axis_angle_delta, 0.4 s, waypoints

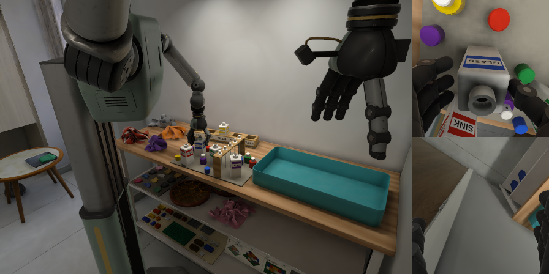R 515 -383 512, 0 0 -100, 0 100 0, 126, tips 0 -75 145, 23 74 147, 0 74 147, -23 74 147. L 228 473 93, 0 0 -100, 92 -39 0, 62, tips 0 41 145, 23 -39 147, 0 -39 147, -23 -39 147. Base. Camera 289 -753 670, -2 91 -41, 100 0 -5

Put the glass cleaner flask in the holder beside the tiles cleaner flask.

right position: 0.1 0.0 0.0
left position: 0.0 0.0 0.0; gripper: 4.9; thumb: 0.0 -0.7 0.0; index: 0.0 0.7 0.0; middle: 0.0 0.7 0.0; ring: 0.0 0.7 0.0
base: 0.0 0.0 0.0
